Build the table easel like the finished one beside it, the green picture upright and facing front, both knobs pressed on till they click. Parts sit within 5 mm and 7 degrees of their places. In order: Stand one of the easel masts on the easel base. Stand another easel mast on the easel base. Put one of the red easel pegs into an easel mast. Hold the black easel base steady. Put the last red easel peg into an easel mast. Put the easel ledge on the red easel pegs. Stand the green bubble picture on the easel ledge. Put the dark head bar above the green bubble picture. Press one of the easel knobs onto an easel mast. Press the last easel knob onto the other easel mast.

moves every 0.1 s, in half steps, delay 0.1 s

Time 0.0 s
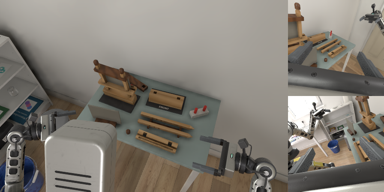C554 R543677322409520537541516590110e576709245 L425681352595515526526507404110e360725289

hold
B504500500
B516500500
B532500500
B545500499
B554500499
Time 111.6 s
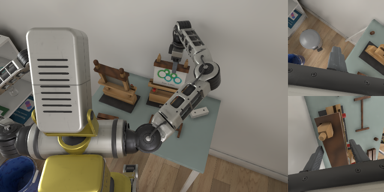C554 R535685434494599486470485406064e551629371 L379684430499587549600500501000e326664363

R501482503 L490498503496496499500
R503464505 L476500509494494500500
R500452506500498500500 L452514524492488499500
R497450503500492500500 L432530538490484499500
R481456487500482500500 L423542548492482499500
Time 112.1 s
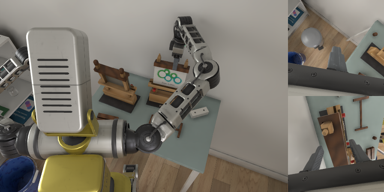C554 R535678435494599486471485406064e550627371 L373685433497589546600500506000e326664362

R465468467500474500500 L419544551497482501500
R450484443500466500500 L421544552504482501500
R438496428500462500500 L426542549508482503500
R430506421500462500500 L444532540509486503500
R428512419500464500500 L463522528508490503500
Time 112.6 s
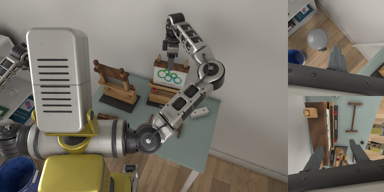C554 R525671424498599485495485401064e553624366 L353696446490590543598500522000e326666361

R430516419499464502500e511494479 L480510514506496502500
R433516423497466501500e504492487
R447512440497474501500
R463508460497482501500
R481504481
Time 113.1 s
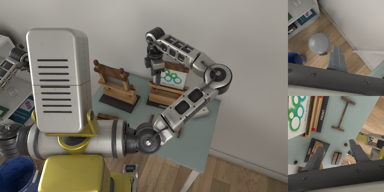C554 R507675405503599485526485405064e556623361 L348699450487588546597501526000e326668361

hold
R498500499500500500500
hold
R500500500 B499500499
B499500492
